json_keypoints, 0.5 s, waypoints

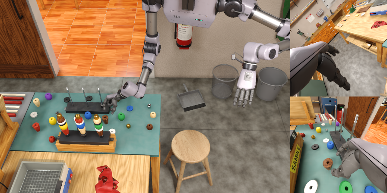R 441 -385 91, 49 -14 -86, -38 -92 -6, 30, tips 15 15 124, 23 77 126, 5 44 74, -11 40 66, -27 38 59. L 418 341 433, 0 0 -100, -100 0 0, 96, tips 15 12 123, 26 -105 124, 5 -106 125, -16 -106 122, -40 -102 103. Base. Camera 1455 284 1482, -63 -26 -73, -34 94 -5
{"right": {"points": [382.1, -368.2, 193.9, 450.1, -361.8, 92.2, 431.4, -408.1, 89.0], "thumb": [14.9, 15.4, 124.3], "index": [23.2, 77.2, 125.7], "middle": [5.0, 43.5, 73.9], "ring": [-11.3, 40.2, 65.9], "little": [-27.1, 37.6, 59.0]}, "left": {"points": [417.9, 340.8, 553.4, 359.9, 340.8, 433.5, 475.9, 340.8, 433.4], "thumb": [15.0, 12.0, 123.1], "index": [25.9, -105.4, 124.4], "middle": [5.0, -106.2, 125.3], "ring": [-16.1, -106.4, 121.7], "little": [-39.7, -102.0, 103.2]}, "base": [0.0, 0.0, 0.000]}

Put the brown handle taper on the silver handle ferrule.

{"right": {"points": [412.4, -381.4, 147.7, 479.7, -375.4, 45.4, 460.9, -421.6, 42.5], "thumb": [14.9, 15.4, 124.4], "index": [23.3, 77.4, 125.7], "middle": [5.0, 43.1, 73.5], "ring": [-11.4, 40.2, 66.0], "little": [-27.1, 37.8, 58.9]}, "base": [0.0, 0.1, 0.000]}
